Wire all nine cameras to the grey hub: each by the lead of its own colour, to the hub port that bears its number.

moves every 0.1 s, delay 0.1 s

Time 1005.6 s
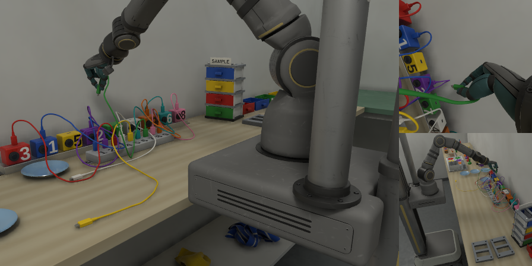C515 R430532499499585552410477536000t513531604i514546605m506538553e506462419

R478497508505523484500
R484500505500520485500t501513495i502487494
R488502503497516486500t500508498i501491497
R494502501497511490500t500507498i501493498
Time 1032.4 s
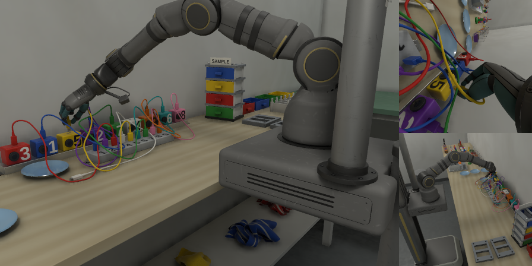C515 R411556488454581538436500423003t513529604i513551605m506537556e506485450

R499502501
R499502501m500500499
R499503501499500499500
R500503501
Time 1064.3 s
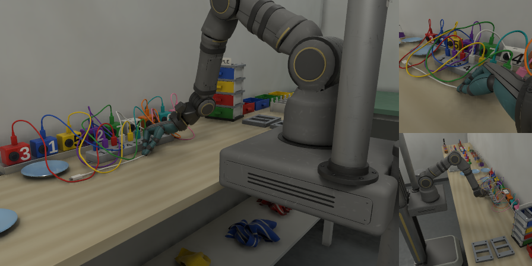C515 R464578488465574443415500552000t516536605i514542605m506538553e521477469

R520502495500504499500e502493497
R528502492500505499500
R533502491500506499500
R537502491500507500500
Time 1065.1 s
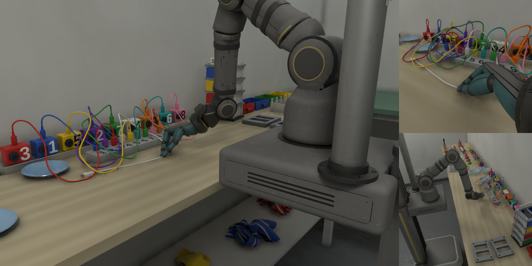C515 R479578485459574447421500561000t516536605i514543605m506538553e525472469

R541502500500508499500
R541502504500508499500
R540502506500507499500
R538502509500507500500
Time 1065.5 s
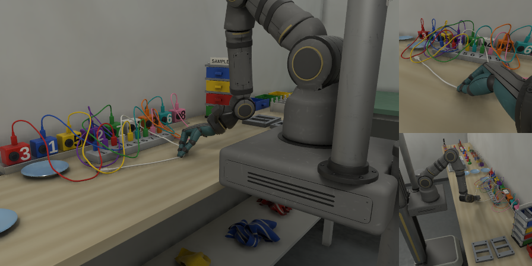C515 R491578485455574451426500568000t516536605i514543605m506538553e529470470

R537502510499507499500
R533502511499507499500
R529502510499506499500
R523502509500505499500
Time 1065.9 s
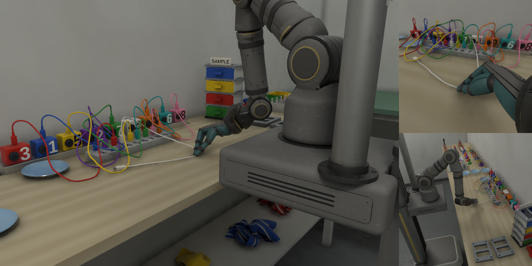C515 R501578488451574454431500573000t516536605i514543605m506538553e533470473

R517502507
R511502505
hold
R504502501500501500500
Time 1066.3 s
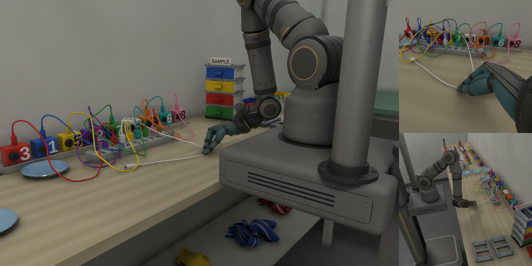C515 R507578490449574456434500575000t516536605i514543605m506538553e535471475

hold
hold
hold
hold
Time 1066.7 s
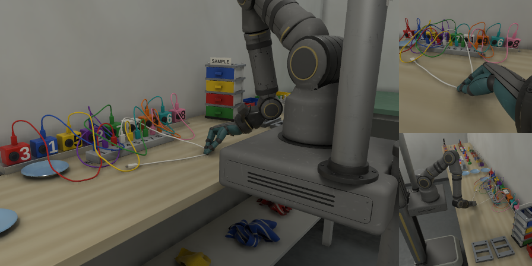C515 R508578490449574456435499576000t516536605i514543605m506538553e535471475

R503502504500500499500
R505502508500499499500e498504501
R509502515500497499500
R511502521500495499500
R513502528500494499500
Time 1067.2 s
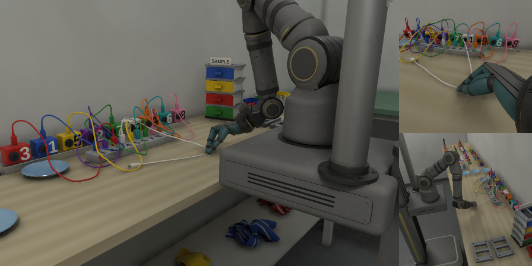C515 R509578493450574455433500575000t516536605i514542605m506538553e535471476

R514502532500493499500
R514502535500492499500
R513502536500492499500
R511502537500493499500
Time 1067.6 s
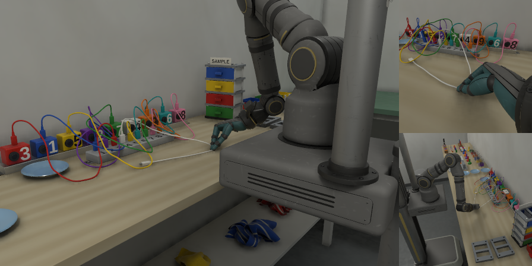C515 R513578502454574451428500569000t516536605i514542605m506538553e537474479

R509502535500493499500
R508502532500494500500
R506502527500495500500
R505502521500496500500
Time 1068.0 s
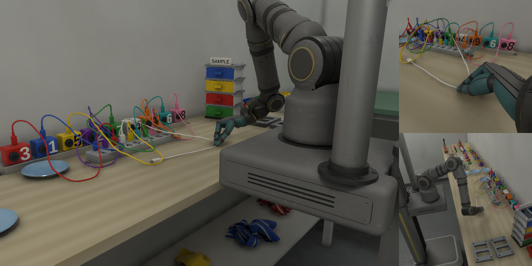C515 R516578512457574448423500563000t516536605i514542605m506538553e538479483

R503502515
R502502510
hold
R501502503501500499500
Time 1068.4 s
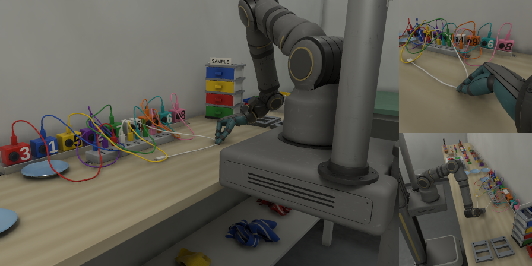C515 R517578516459574446421500561000t516536605i514542605m506538553e539482485

hold
hold
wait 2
R501502503
R502502507
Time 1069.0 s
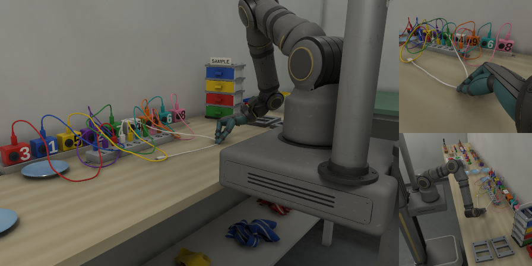C515 R517578516459574447420500561000t516536605i514542605m506538553e539482485

R503502512
R504502518
R505502522
R505502525
